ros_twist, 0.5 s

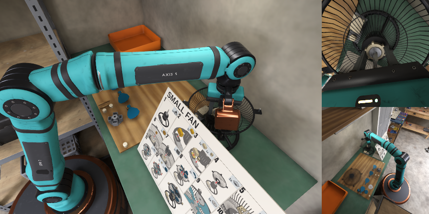R 768 -260 125, 0 0 -100, 71 -71 0, 49. Base. Camera 385 -523 637, 31 59 -74, 86 -51 -5

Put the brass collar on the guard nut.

twist: {linear: {x: -0.001, y: -0.001, z: -0.001}, angular: {x: 0.00, y: 0.00, z: 0.00}}
gripper: {position: 0.067}
cmd_vel: {linear: {x: 0.000, y: 0.000}, angular: {z: 0.000}}
